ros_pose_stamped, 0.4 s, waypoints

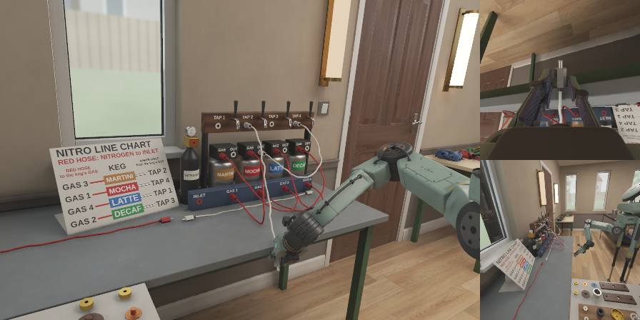R 713 130 721, 64 -19 -75, 34 94 5, 29. Base. Camera 18 704 1271, 83 -49 -25, -50 -87 5
pose: {position: {x: 0.7127, y: 0.1304, z: 0.7211}, orientation: {x: 0.171, y: 0.919, z: -0.036, w: 0.353}}
gripper: {position: 0.0292}
base: {forward: 0.0000, left: 0.0000, turn_left: 0.000}

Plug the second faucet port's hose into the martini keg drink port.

pose: {position: {x: 0.7140, y: 0.1288, z: 0.7197}, orientation: {x: 0.171, y: 0.919, z: -0.036, w: 0.353}}
gripper: {position: 0.0002}
